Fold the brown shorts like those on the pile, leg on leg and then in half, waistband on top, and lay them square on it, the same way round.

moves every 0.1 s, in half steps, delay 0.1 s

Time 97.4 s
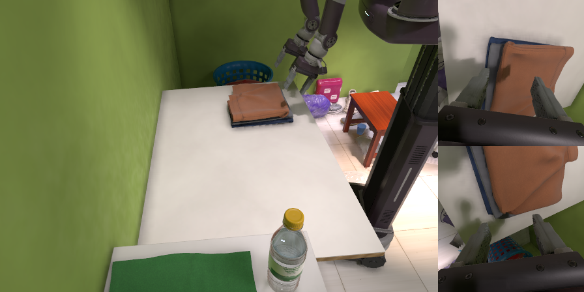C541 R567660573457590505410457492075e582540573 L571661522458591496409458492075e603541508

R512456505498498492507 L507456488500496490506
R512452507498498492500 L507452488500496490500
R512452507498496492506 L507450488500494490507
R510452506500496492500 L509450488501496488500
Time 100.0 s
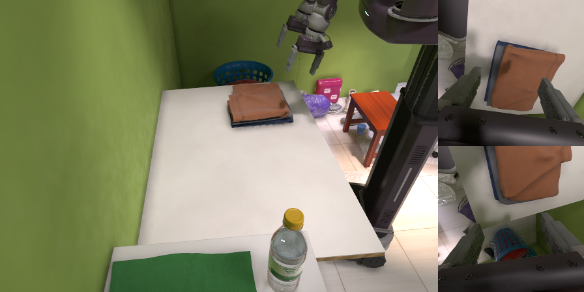C541 R572640576469595502405469489092e587516576 L573640517474596496405474485092e598517504

done
